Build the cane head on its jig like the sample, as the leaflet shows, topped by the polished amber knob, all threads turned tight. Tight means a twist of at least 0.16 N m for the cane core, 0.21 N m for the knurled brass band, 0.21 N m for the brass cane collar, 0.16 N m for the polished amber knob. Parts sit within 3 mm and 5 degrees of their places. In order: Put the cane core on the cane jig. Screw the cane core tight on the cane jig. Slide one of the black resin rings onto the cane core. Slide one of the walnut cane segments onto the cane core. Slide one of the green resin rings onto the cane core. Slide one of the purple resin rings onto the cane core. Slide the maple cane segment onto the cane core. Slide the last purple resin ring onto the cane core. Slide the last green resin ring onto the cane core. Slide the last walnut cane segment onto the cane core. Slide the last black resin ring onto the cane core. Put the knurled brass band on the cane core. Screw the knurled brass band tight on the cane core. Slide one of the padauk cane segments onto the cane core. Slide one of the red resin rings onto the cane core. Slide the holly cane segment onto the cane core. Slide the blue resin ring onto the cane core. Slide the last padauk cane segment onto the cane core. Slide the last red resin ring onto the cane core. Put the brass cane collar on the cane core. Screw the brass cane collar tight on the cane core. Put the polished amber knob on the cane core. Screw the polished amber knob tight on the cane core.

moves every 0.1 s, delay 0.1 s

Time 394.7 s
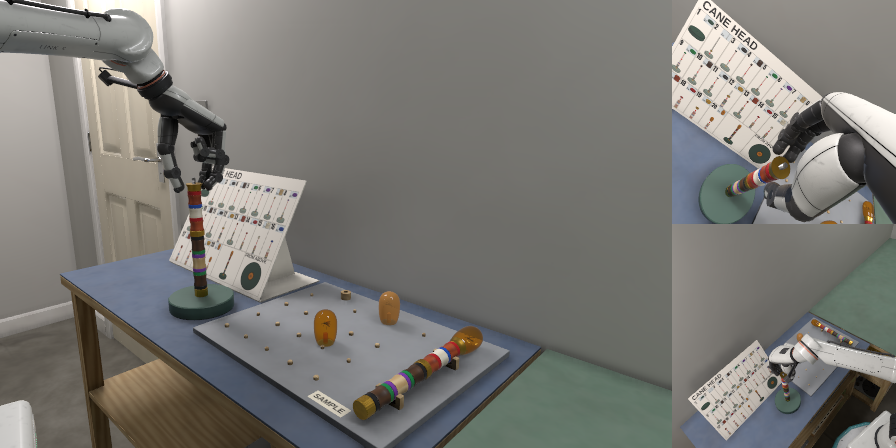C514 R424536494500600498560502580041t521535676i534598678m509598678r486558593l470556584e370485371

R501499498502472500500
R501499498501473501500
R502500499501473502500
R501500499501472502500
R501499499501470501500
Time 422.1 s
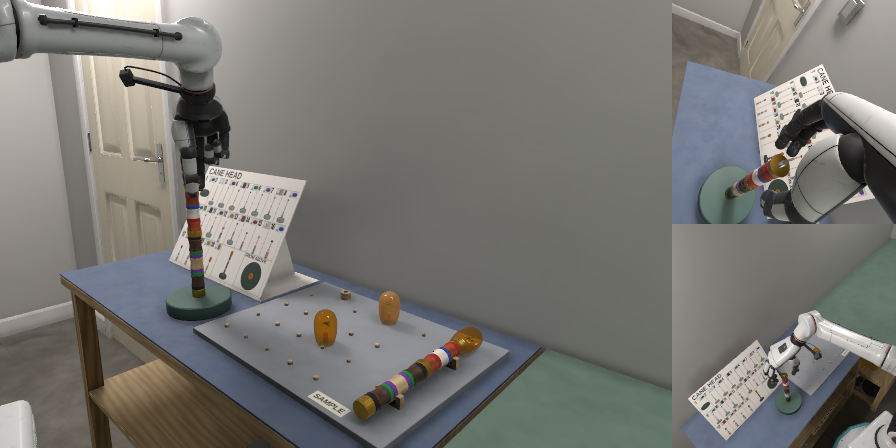C514 R426537493500600500475500597062t522525676i534608677m509608678r486557594l470555585e377486381

R547513482500499500500
R548518471500498500500
R545520465500498500500
R543522462500497500500
R542522462499497500500
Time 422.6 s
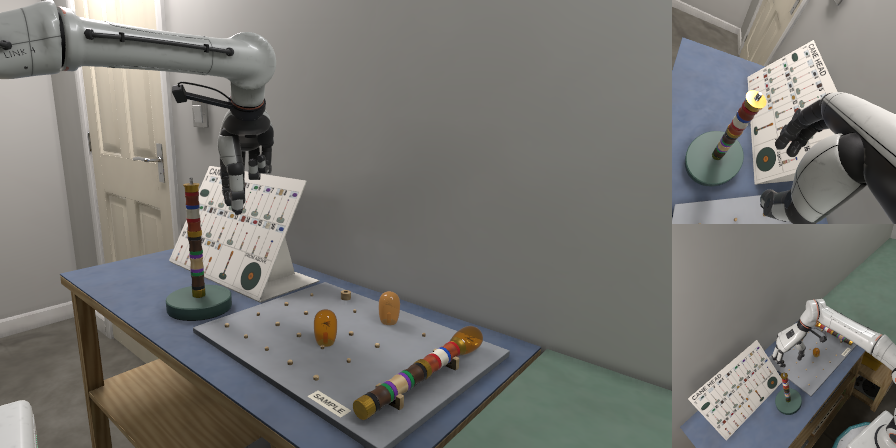C514 R451545483500600500473500596062t522525676i534608677m509609678r486557594l470555585e387488385

R543522462499497500500
R544522461499496500500
R544522462499496499500
R543522463499497499500
R542524464499497500500
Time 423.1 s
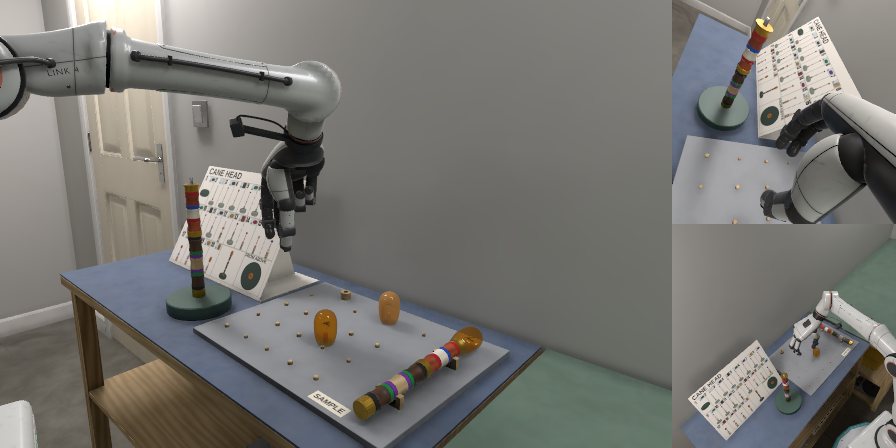C514 R476558463500600501466499594062t522525676i534608677m509609678r486557594l470555585e400492386

R539526466
R528532475499499499500
R517536484
R508534492
R502527497
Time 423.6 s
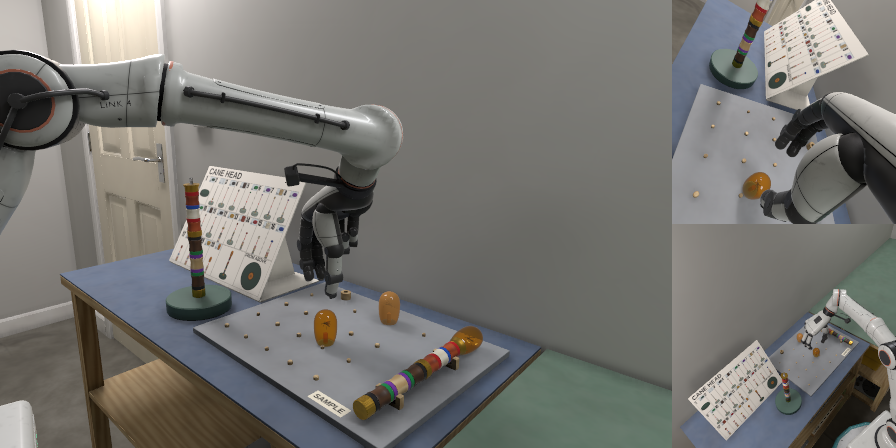C514 R494575448499600501463499593062t522525676i534608677m509608678r486557594l470555585e415499386

R499515500
R498504500
hold
R499498500500500500500
hold
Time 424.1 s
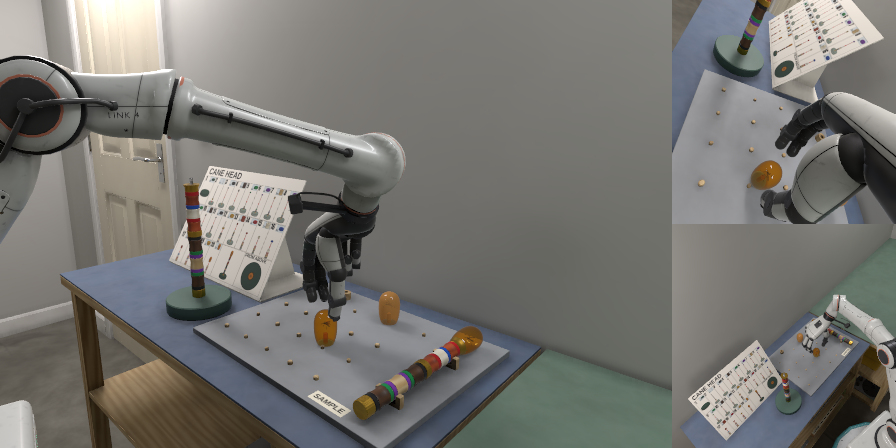C514 R495582447500600500463500593062t522525676i534608677m509608678r486557594l470555585e416499386

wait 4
R499499500
hold
hold
hold
R500506501t500504500i500496500m500496500
R500513501
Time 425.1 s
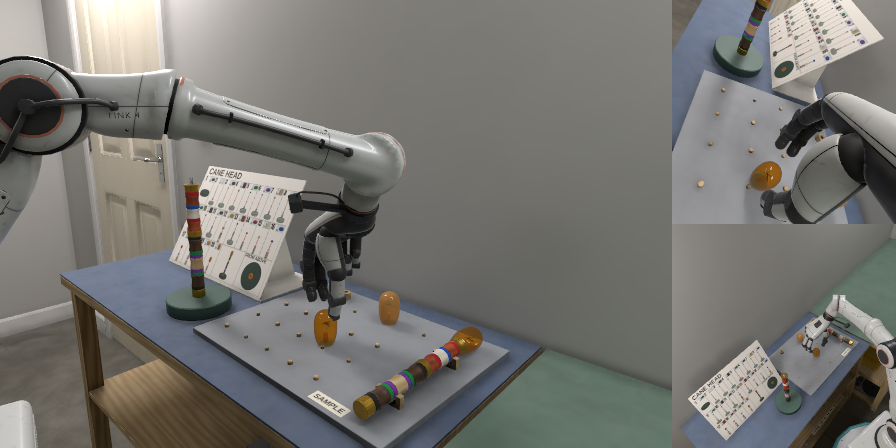C514 R495582448500600500463500593062t522525676i534608677m509608678r486557594l470555585e416499386

R500516501t499504500m500496500
R499515500t499504500i500497500m500496500
R499514500i500497500m500496500
R499510500t500503500m500496500
R499505499t500503500i500497500m500496500
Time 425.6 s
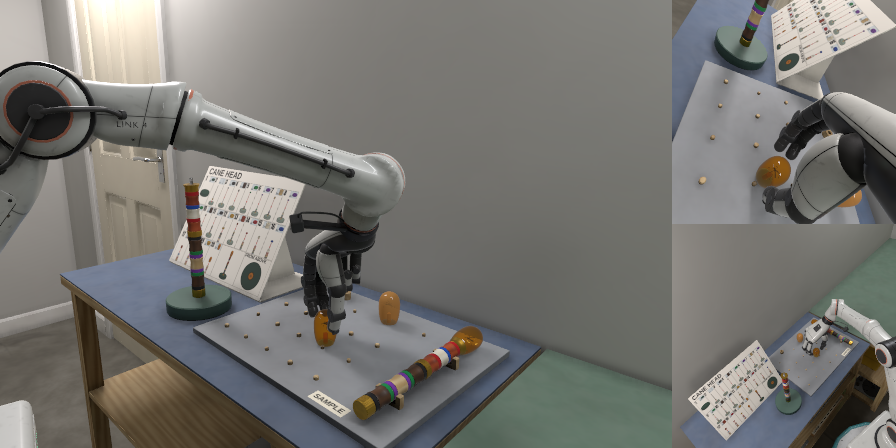C514 R495590449500600500463500593051t521530676i534602677m509602678r486557594l470555585e418501387

Rt500503500i500497500m500496500
R500499499t500503500m500496500
Rt500503500i500497500m500496500
Rt500503500m500496500
Rt500503500i500497500m500496500
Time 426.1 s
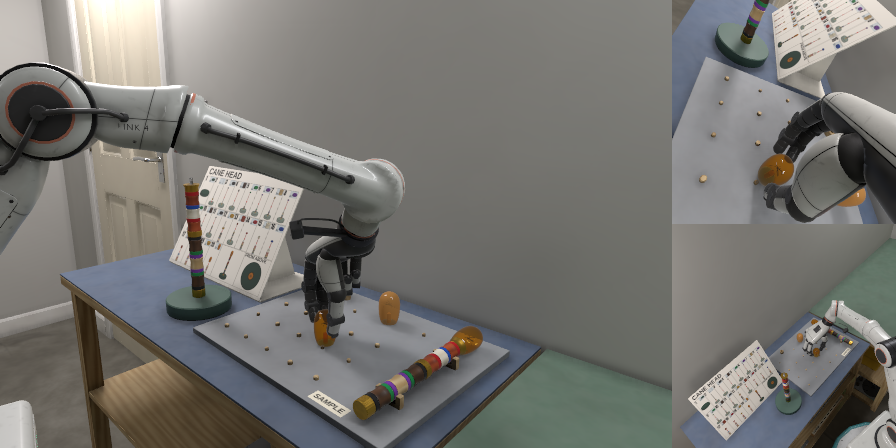C514 R495592448500600500463500593042t521534676i533598677m509596678r486557594l470555585e418501387

Rt500504500i500497500m500496500
Rt500499500m500496500
R499498500i500497501m500501500
R499494500i500497501
R499488500i500496500
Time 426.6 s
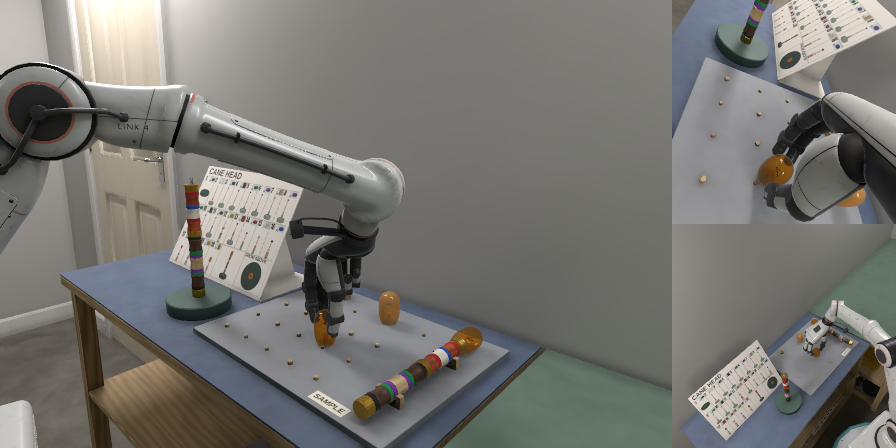C514 R495592449500600500463500593037t521535677i534594678m509593678r486557594l470555585e418501387

R497478501i500494500
R493468504i500494500
R484459512i500495500
R475455519500499500500i500494500
R468456524i500494500
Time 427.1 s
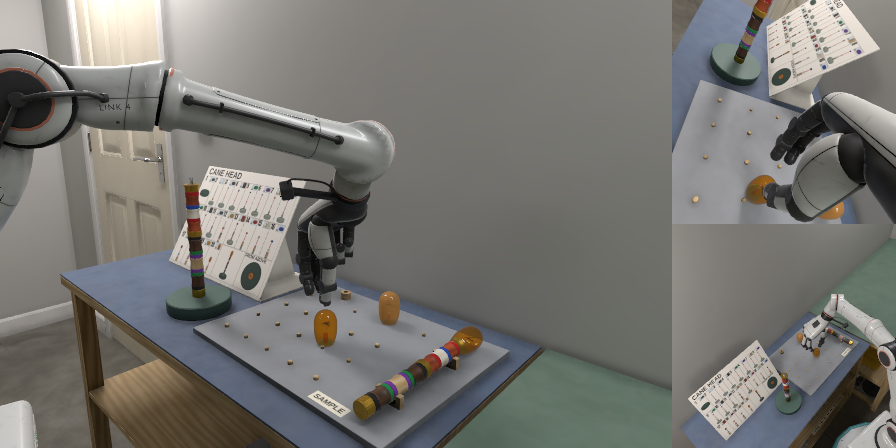C514 R490575452500600500463500593034t521535676i534586678m509594678r486557594l470555585e413498386

R467459525i500494500
R466460526499499501500i500494499
R466459526i500494500
R466459526500499501500i500495500
R467459525501499500500i500495500
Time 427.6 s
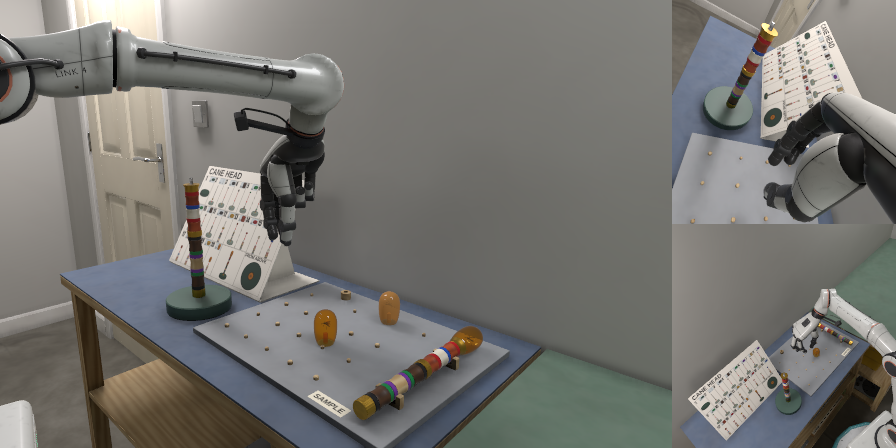C514 R472553466500600499461501592029t521535676i534577678m509594678r486557594l470555585e400492387

R466459525501499500500t500509499i499498499m500496499r500500499l500501499
R466459525t500503500i500498500m500498500r499500500l500501500
R467459525501499501500t500506500m500496500r499500500
R467459525t500504501m500496501r500500501l500500501
R467462525r501500500
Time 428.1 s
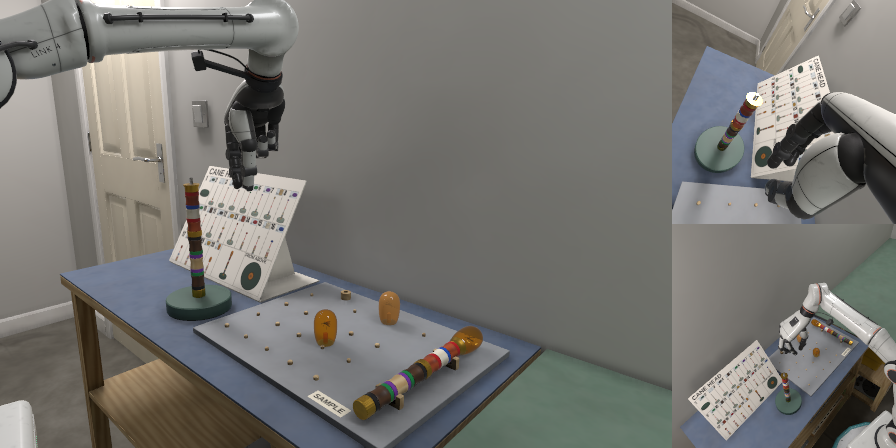C514 R453530480501600499460501591020t521540676i534573678m509590678r485557594l469556584e393490389

R466465525t500505500m500495500
R466476525500499501500t500506500m500494500
R469489523t500506500
R474500519t500506500m500495500
R481504513502500500500t500506500m500494500
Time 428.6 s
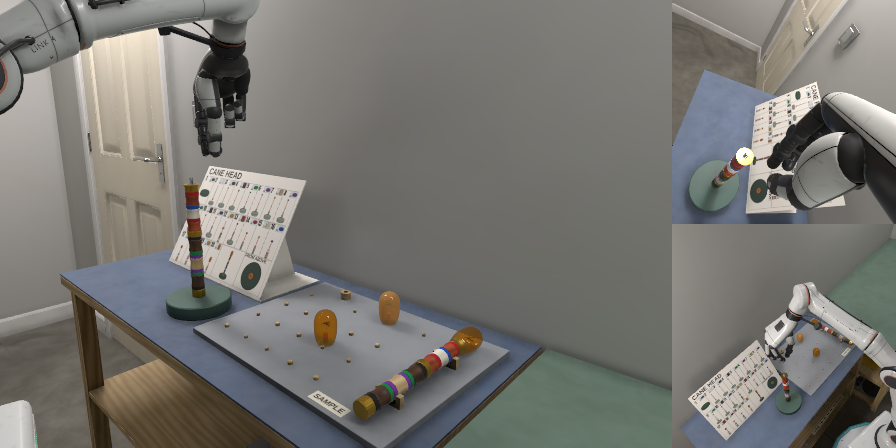C514 R434518494500600498459501591008t522549677i534573678m509582678r486557594l469556585e390490393

R489503507t500506500m500494500
Rt500505500m500494500
Rt500505500m500496500
Rt500503499i500499499m500498499
R500500498500500500500t500510497i499496498m499495498r499501497l501500497
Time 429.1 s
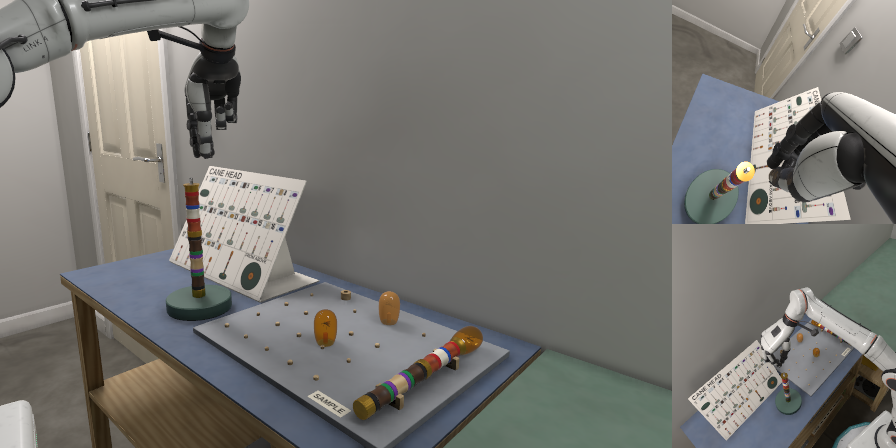C514 R430519497500600500459500591000t522557677i534573678m509574678r486557594l469556585e388490393

Rt501516494i498493497m499492496r500500496l501501496
R505503494t501511496i499497499m500497498r500500497l501500497
R515510487t500492500i502515502m501513501r500499500l501500500
R526518478t500477501i501524501m500525501r500500503l500500502
R535526470t500467502i500532501m501529502l500500503
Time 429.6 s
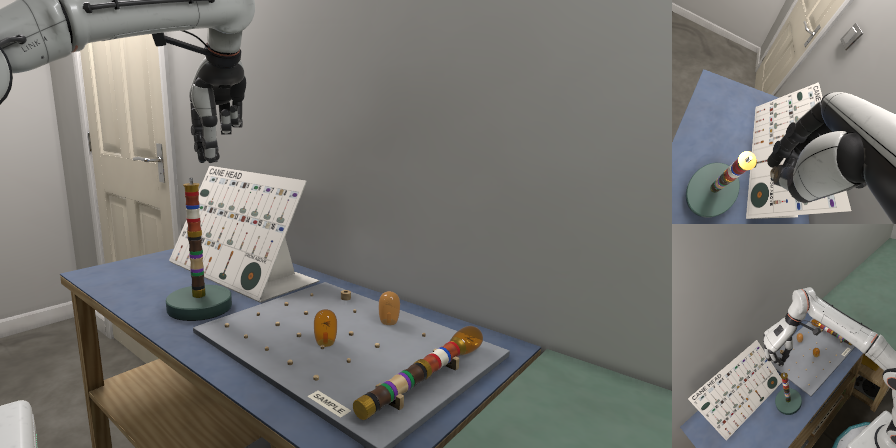C514 R435522493500600500459500591000t522558675i535579679m509578677r486557591l470556582e388489392

R541530466500501500500t500472501i499521499m500521500
R542531465i499513499m500514500l500499501
R542531465499501500500
R541531466499501500500
R542532465499501500500i500501500
